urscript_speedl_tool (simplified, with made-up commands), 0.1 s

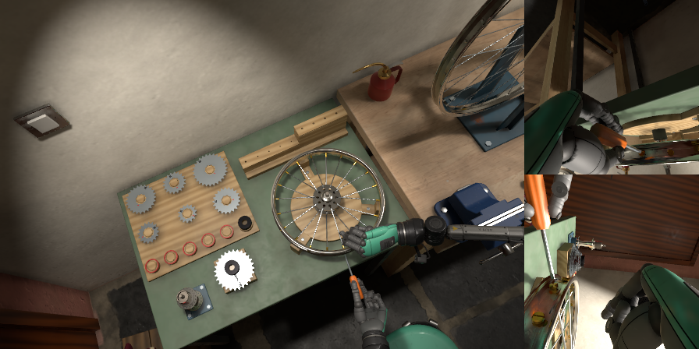R 102 1033 265, -76 42 50, -64 -31 -71, 0, tips 21 44 80, 18 48 124, 6 44 75, -10 40 66, -23 39 60. L 130 1127 143, -26 -16 95, -32 -92 -24, 11, tips 14 -33 124, 25 -58 125, 6 -59 125, -10 -43 56, -22 -42 50. Base. Camera 1181, -10 91 39, 99 11 0

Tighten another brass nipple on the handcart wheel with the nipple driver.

right: speedl(in_tool([0.000, 0.000, 0.000, 0.00, 0.00, 0.00]), a=5)
right: rq_move(255)
right: set_thumb([0.000, 0.000, 0.000])
right: set_index([0.000, 0.000, 0.000])
right: set_middle([0.000, 0.000, 0.000])
right: set_ring([0.000, 0.000, 0.000])
right: set_little([0.000, 0.000, 0.000])
left: speedl(in_tool([0.004, -0.003, -0.002, 0.07, -0.05, -1.93]), a=5)
left: rq_move(255)
left: set_thumb([0.000, 0.000, 0.000])
left: set_index([0.000, 0.000, 0.000])
left: set_middle([0.000, 0.000, 0.000])
left: set_ring([0.000, 0.000, 0.000])
left: set_little([0.000, 0.000, 0.000])
set_base([0.000, 0.000, 0.00])
